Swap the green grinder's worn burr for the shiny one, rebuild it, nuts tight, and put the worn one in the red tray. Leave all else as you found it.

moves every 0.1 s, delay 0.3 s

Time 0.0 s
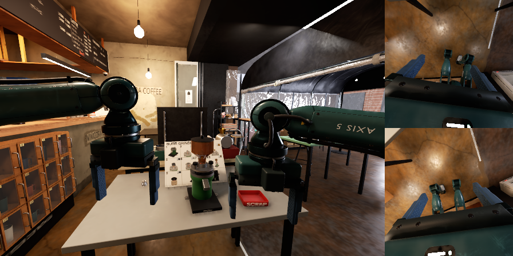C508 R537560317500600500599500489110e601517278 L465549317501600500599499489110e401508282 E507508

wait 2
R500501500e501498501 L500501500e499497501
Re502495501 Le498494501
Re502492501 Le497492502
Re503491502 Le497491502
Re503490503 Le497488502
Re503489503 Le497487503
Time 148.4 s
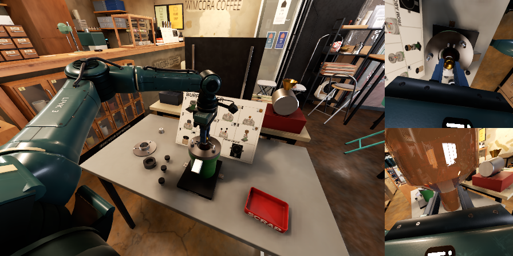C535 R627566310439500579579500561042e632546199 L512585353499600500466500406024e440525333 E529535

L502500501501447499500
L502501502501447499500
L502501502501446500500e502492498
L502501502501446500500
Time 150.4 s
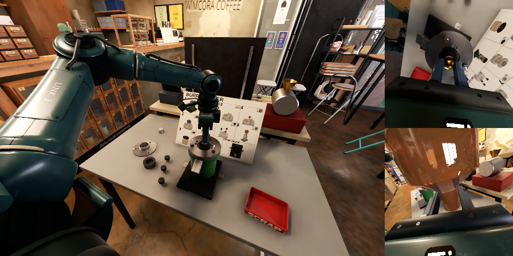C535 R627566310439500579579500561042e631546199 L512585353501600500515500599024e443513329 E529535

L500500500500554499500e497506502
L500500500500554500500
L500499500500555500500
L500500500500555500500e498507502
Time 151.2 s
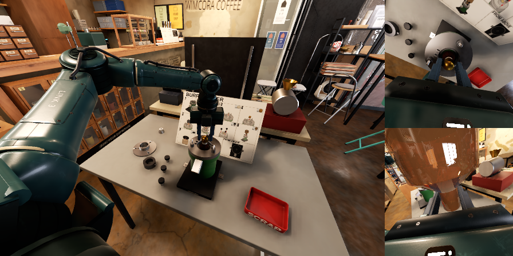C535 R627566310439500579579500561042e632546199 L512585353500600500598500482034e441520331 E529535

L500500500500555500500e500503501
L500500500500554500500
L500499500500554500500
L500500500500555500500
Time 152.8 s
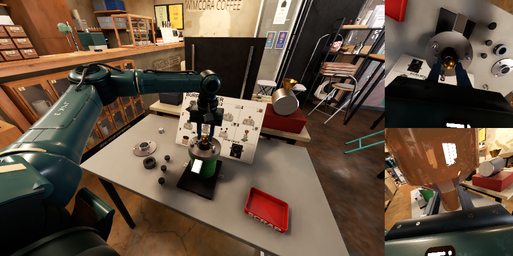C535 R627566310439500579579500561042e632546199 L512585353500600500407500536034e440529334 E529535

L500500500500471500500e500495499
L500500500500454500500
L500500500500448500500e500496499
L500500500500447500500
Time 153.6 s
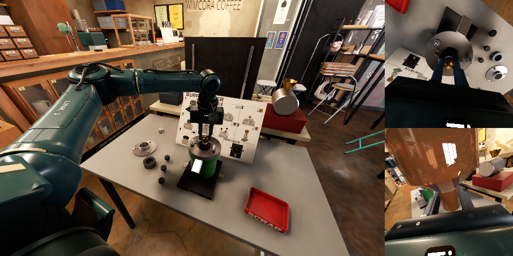C535 R627566310439500579579500561042e632546199 L512585354500600500400500501024e440528334 E529535

L501500500500446500500e502495499
L502500500500446500500
L502500500500447500500
L502500500500447499500e501494499
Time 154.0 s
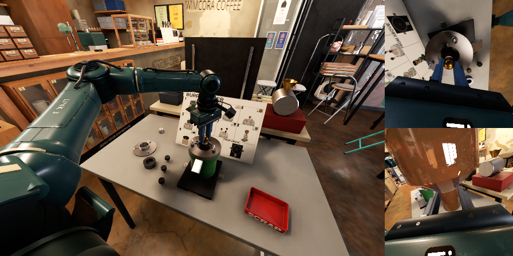C535 R627566310439500579579500561042e632546199 L512585354500600500431500428024e440527333 E529535

L502500501501446499500
L502500501501446499500e501492498
L502501501501447500500
L502501502501447500500
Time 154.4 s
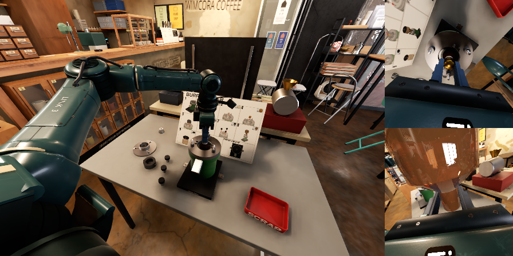C535 R627566310439500579579500561042e632546199 L512585353499600499505499400024e441524333 E529535

L502501502501446500500e502493498
L502501502501446500500
L501501502501447500500
L501501502502447500500e502493498
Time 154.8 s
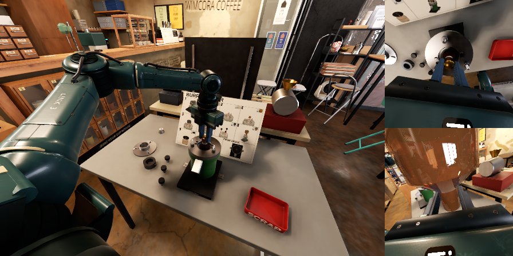C535 R627566310439500579579500561042e632546199 L512585353499600499576500435024e441522332 E529535

L501501502502446500500
L501501502501446500500e503493498
L500501502500447500500
L500501502501447500500e503491497
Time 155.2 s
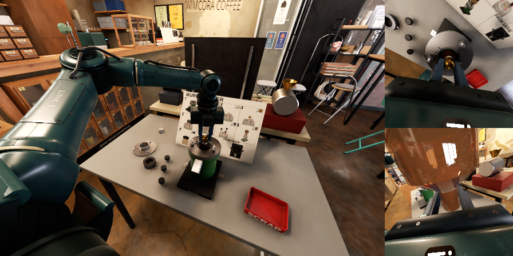C535 R627566310439500579579500561042e632546199 L512585353500600499599500511024e442519331 E529535

L500501502501446500500
L499501502501450500500e504491497
L499501501500469500500
L499501501500489500500
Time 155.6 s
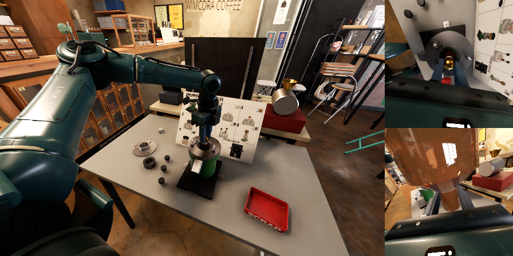C535 R627566310439500579579500561042e632546199 L512585353500600500560500580024e443516330 E529535

hold
hold
L499501501501523501510
L499501501500547501509
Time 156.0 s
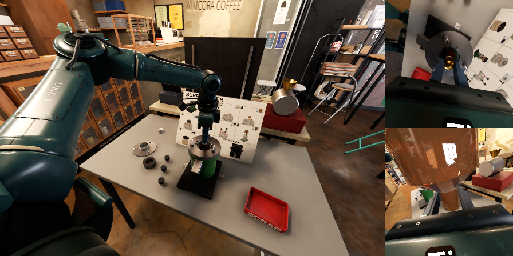C535 R627566310439500579579500561042e631546199 L512585353501600500516500599024e443513329 E529535

L500500500500555500500e497508503
L500500500500554499500
L500500500500554500500e498507502
L500500500500555500500
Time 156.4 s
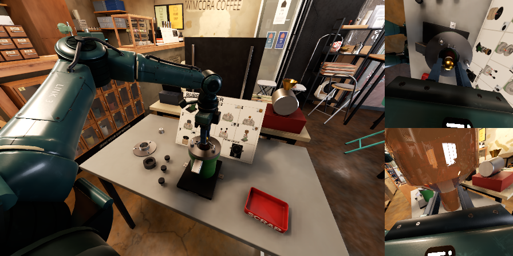C535 R627566310439500579579500561042e632546199 L512585353500600500548500588033e443515330 E529535

L500499500500555500500
L499500500500554500500e499505502
L500500500500554500500
L500500500500555501500
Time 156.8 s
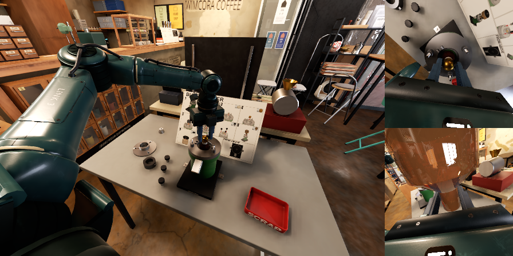C535 R627566310439500579579500561042e632546199 L512585354500600500594500534033e442518331 E529535

L500500500500555501500e500507502
L500500500499554500500
L500500500499554500500e499504501
L500500500500554500500
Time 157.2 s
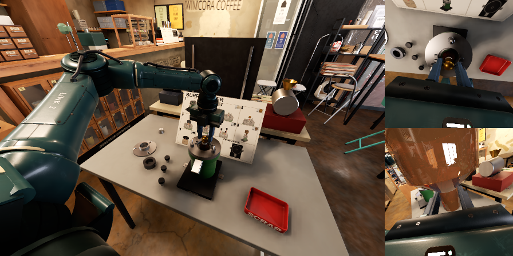C535 R627566310439500579579500561042e632546199 L512585354500600500583500444033e441522332 E529535

L500500500500555500500
L500500500500555500500e499505501
L500500500500554500500
L500500500500554500500e499502500
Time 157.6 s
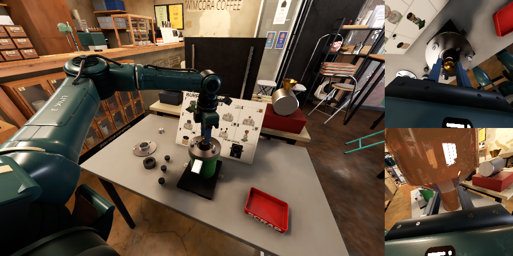C535 R627566310439500579579500561042e632546199 L512585354500600500515500401033e441524333 E529535

L500500500500555500500
L500499500500555500500
L500500500500554500500
L500501500500554500500e500504501
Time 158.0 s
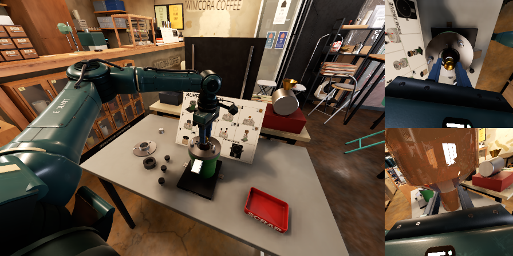C535 R627566310439500579579500561042e632546199 L512585353500600500437500423033e440526333 E529535

L499500500500554500500
L500500500500555500500e498502500
L500500500500555500500
L500500500500550500482
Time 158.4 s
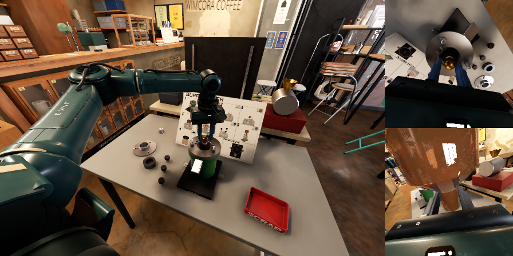C535 R627566310439500579579500561042e632546199 L512585353500600500400500495033e440528334 E529535

L500500500500525500500
L500500500500497500500
L500500500500471500500e500495499
L500500500500454500500
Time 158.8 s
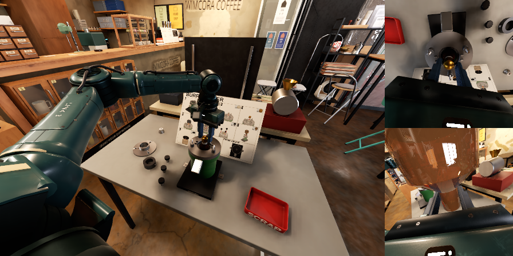C535 R627566310439500579579500561042e632546199 L512585353500600500427500569032e440530334 E529535

L500500500500448500500
L500500500500447500500e500495499
L500500500500446500500
L501500500500446500500
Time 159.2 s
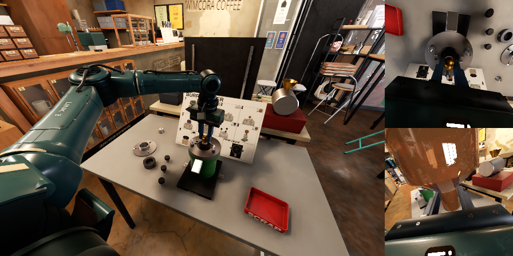C535 R627566310439500579579500561042e632546199 L512585354500600500408500540024e440529334 E529535

L501500500500447500500e501494499
L501500500501447500500
L501500500501446500500
L502500500500446499500e502495499
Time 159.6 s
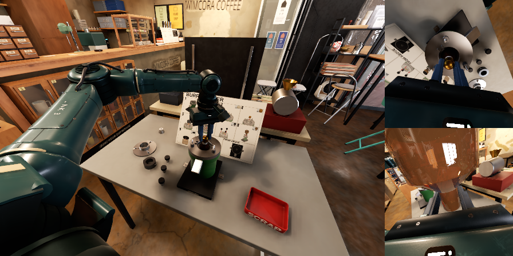C535 R627566310439500579579500561042e632546199 L512585354500600500408500461024e440528334 E529535

L502500500500447499500
L502500501501447500500e502495499
L502500501501446500500
L502500501501446499500e501493498
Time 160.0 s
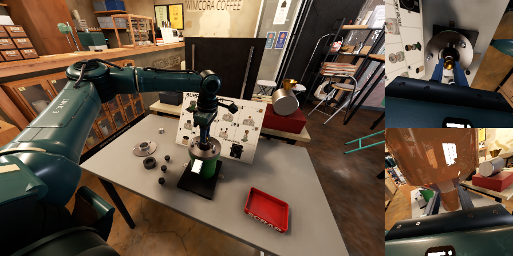C535 R627566310439500579579500561042e632546199 L512585353499600500466500406024e440525333 E529535

L502500501501447499500
L502500502501447499500
L502500502501446499500e501492498
L502500502501446500500
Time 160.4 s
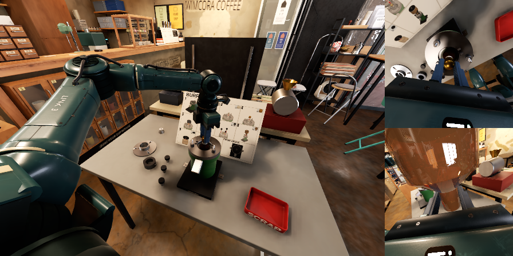C535 R627566310439500579579500561042e632546199 L512585353499600499545500411024e441523333 E529535

L501500502501447500500
L501500502501447500500e502493498
L501500502501446500500
L501500502502446500500e502491497
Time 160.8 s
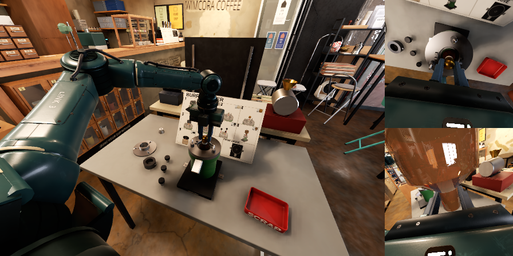C535 R627566310439500579579500561042e632546199 L512585353500600499596500471024e442520332 E529535

L500500502501447500500
L500500502501447500500e503491497
L500500502501446501500
L499500502501450501500
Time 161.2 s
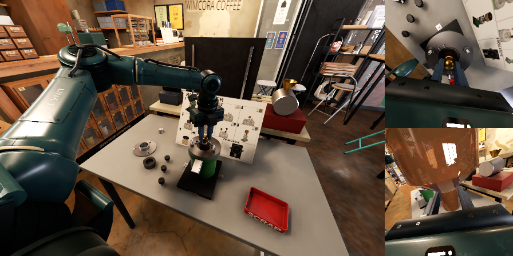C535 R627566310439500579579500561042e632546199 L512585353500600499586500550024e442517331 E529535

L499500501501469500500
L499500501500489500500
hold
hold
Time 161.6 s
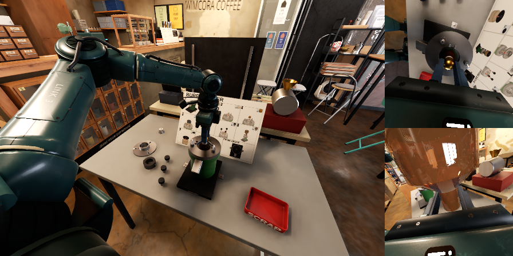C535 R627566310439500579579500561042e631546199 L512585353500600500525500597024e443514330 E529535

L499500501500523500510e500500500
L499500501500547500509
L500500501500555500500
L500501500500555500500e498508503
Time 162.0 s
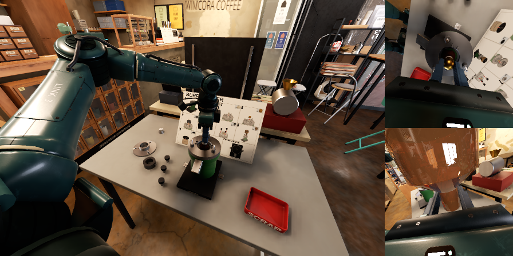C535 R627566310439500579579500561042e631546199 L512585353500600500515500599024e443514330 E529535

L500500500500554500500
L500500500500554500500
L499500500500555500500e498507502
L500500500500555500500
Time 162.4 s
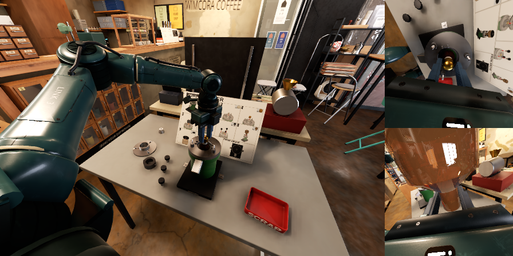C535 R627566310439500579579500561042e632546199 L512585353500600500579500561033e442517331 E529535

L500499499500555500500
L500500500500554500500e499504501
L500500500500554500500
L500500500500555500500
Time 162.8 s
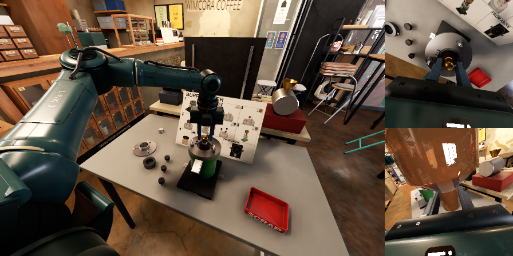C535 R627566310439500579579500561042e632546199 L512585354500600500598500482033e441520332 E529535

L499500500500555501500e500506502
L500500500500554500500
L501500500500554500500e500504501
L500500500500555500500
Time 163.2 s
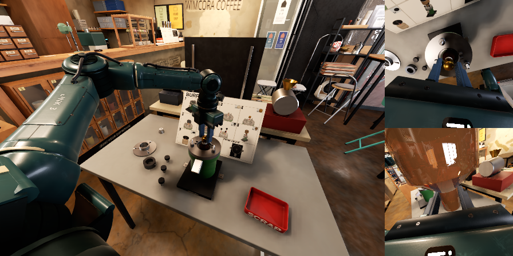C535 R627566310439500579579500561042e631546199 L512585353500600500553500415033e441523332 E529535

L500500500500555500500
L499500500500554500500e500504501
L499500500500554500500
L500500500500555500500
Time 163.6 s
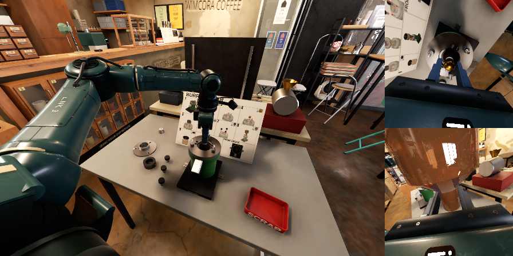C535 R627566310439500579579500561042e632546199 L512585353500600500473500404033e440525333 E529535

L500500500500555500500e501503501
L500500500500554500500
L500500500500554500500
L500500500500555500500e499502500
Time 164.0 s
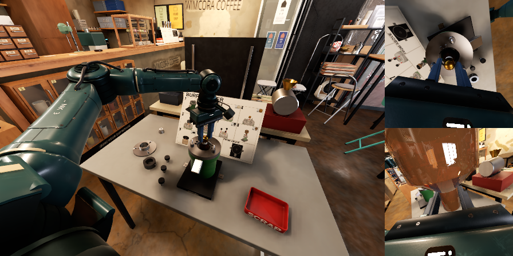C535 R627566310439500579579500561042e632546199 L512585353500600500410500456033e440528334 E529535

L500500500500555500500
L500499500500550500482
L500500500
L500500500500497500500
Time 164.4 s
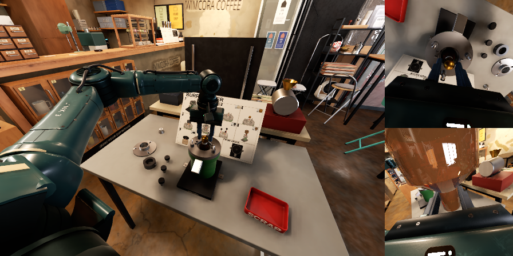C535 R627566310439500579579500561042e632546199 L512585353500600500407500536033e440529334 E529535

L500500500501471500500e499496499
L500500500500454500500
L500500500500448500500e500495499
L500499500500447500500
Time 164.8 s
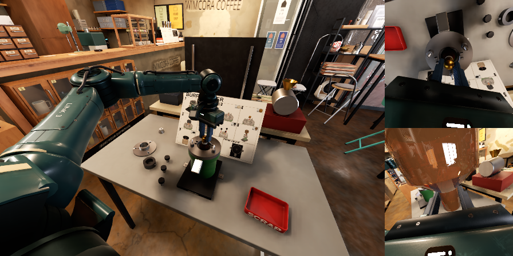C535 R627566310439500579579500561042e632546199 L512585353500600500428500569024e440530334 E529535

L500499500500446500500
L501499500500446500500e501494499
L501499500500447500500
L501499500500447500500
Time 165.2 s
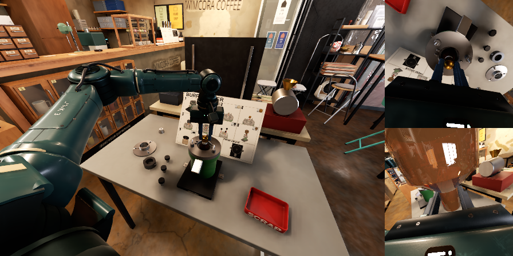C535 R627566310439500579579500561042e632546199 L512585354500600500400500502023e440528334 E529535

L501499500500446500500e502495499
L502499500501446500500
L502498500501446500500e501492498
L502498500500447499500
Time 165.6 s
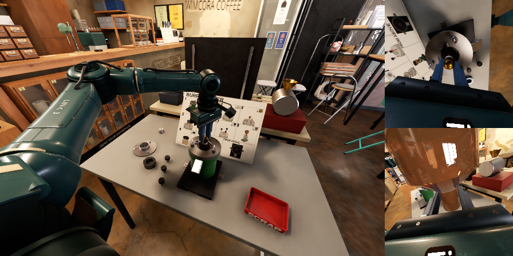C535 R627566310439500579579500561042e632546199 L512585353500600500430500428023e440527333 E529535

L502498501501447499500
L502498501501446499500e501492498
L502498501501446499500
L502498502501447500500
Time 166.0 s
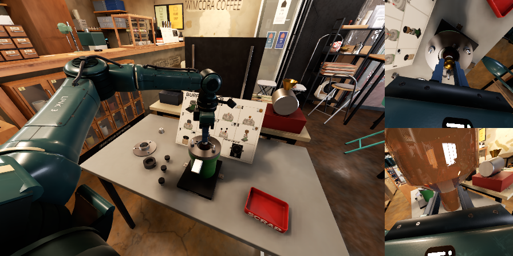C535 R627566310439500579579500561042e632546199 L512585353499600500495500400023e441524333 E529535

L502498502501447500500e502492498
L502497502501446499500
L502497502502446499500
L501497502502446500500e502491497
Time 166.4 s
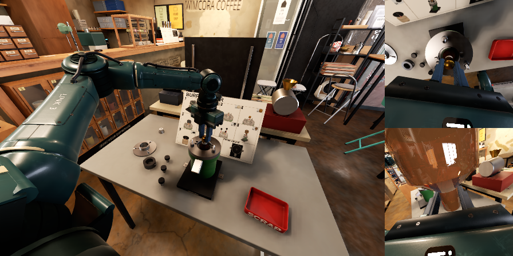C535 R627566310439500579579500561042e632546199 L512585353499600499576500435023e441522332 E529535

L501497503501447500500
L501497503501447500500e502490497
L500497502501446500500
L500497502502446500500
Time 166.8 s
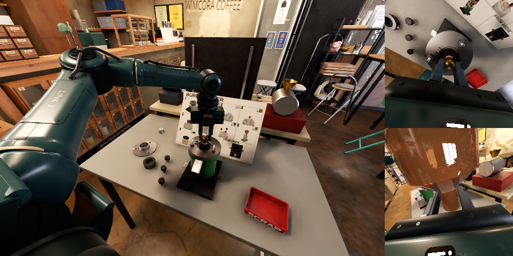C535 R627566310439500579579500561042e632546199 L512585353500600499599500511023e442519331 E529535

L500497502501446501500e503490496
L499498501501450500500
L499499501501470500500
L500499500500490500500
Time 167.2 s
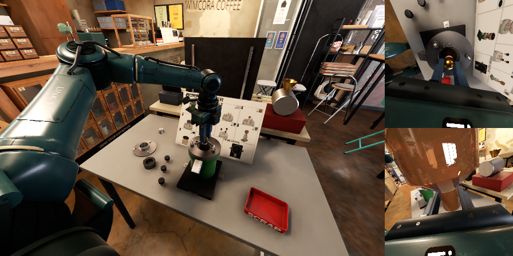C535 R627566310439500579579500561042e631546199 L512585353500600499560500580023e442516330 E529535

hold
L500500500
L500498500
L500491500
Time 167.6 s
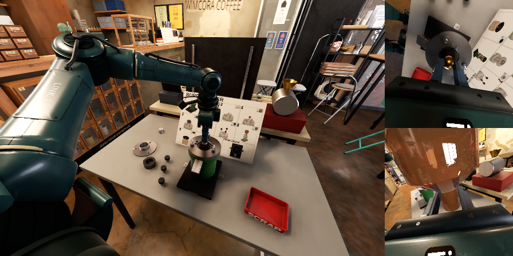C535 R627566310439500579579500561042e632546199 L512584353500600500516500599023e443513329 E529535

L499483501
L495477503500501500500e496490495
L489477507500503500500
L477485515500506501500
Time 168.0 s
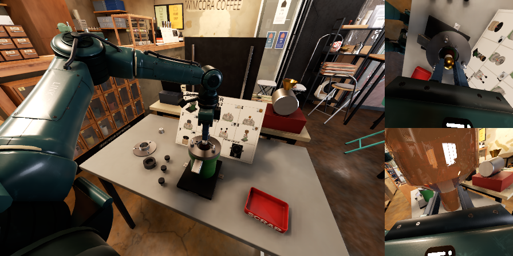C535 R627566310439500579579500561042e632546199 L512581353500600500517500599023e443513329 E529535

L466495522500508501500
L459500527500510500500
L456501529500512500500e473509496
L455505529500513500500e476510496
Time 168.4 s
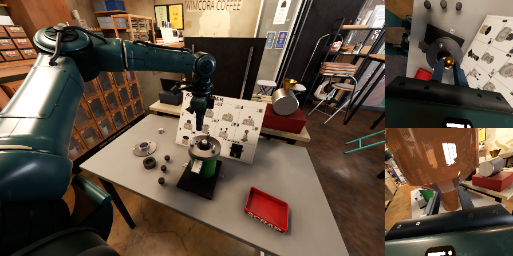C535 R627566310439500579579500561042e631546199 L505573358500600500523500597023e439511327 E529535

L457511528500514501500e477518498
L459522526500514501500e480525501
L463531524500514500500e484523501
L470539520501514500500e489520501
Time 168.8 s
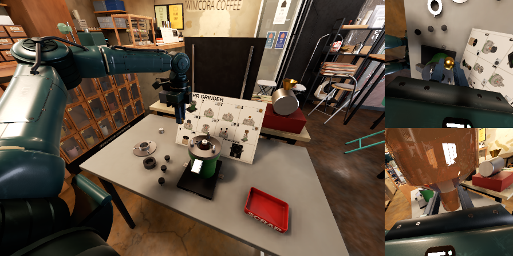C535 R627566310439500579579500561042e631546199 L485575371501600500541500591023e427515326 E529535

L476545515501514500500e493519502
L481548512500513500500e497519503
L483549511500512500500e500519504
L486545508500510500500e502517504
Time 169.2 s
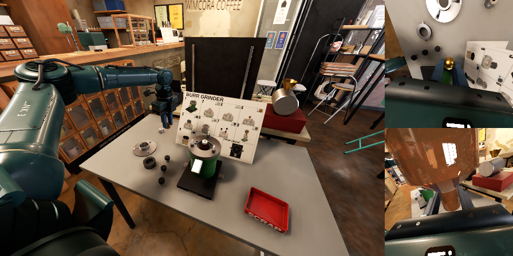C535 R627566310439500579579500561042e632546199 L470590380500600500559500580023e420525326 E529535

L489539506500508500500
L493530504500505500500
L496523502501503500500
L499520501
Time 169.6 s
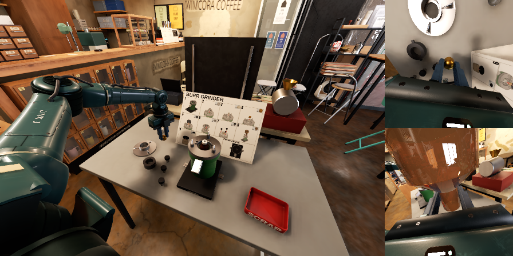C535 R627566310439500579579500561042e632546199 L463611385500600499572500569023e420533328 E529535

L500519500
L500519500e502513502
L500519500
L499518500
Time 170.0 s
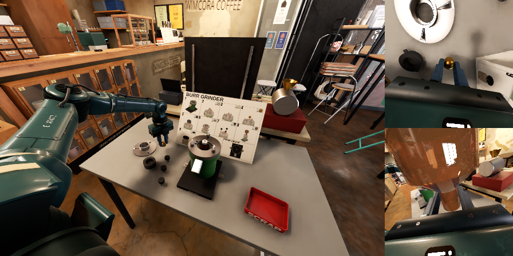C535 R627566310439500579579500561042e632546199 L462621386500600500575500566023e421539329 E529535

L500515499
L500508499
L500502500500500499515
hold
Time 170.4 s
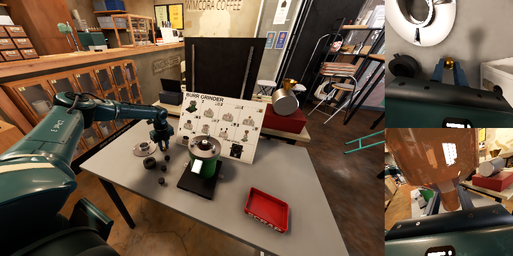C535 R627566310439500579579500561042e632546199 L462630386500600500575500566023e422544330 E529535

hold
hold
hold
hold
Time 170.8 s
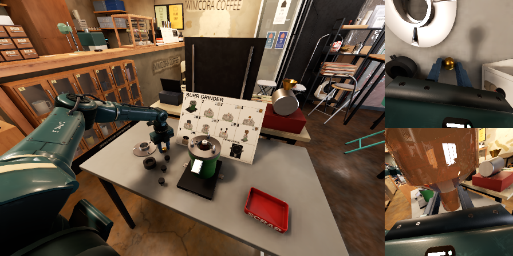C535 R627566310439500579579500561042e632546199 L462631386500600500575500566038e422545330 E529535

L500491500
L500482500
L500475500
L501471500500501501508
L502468499500504501500
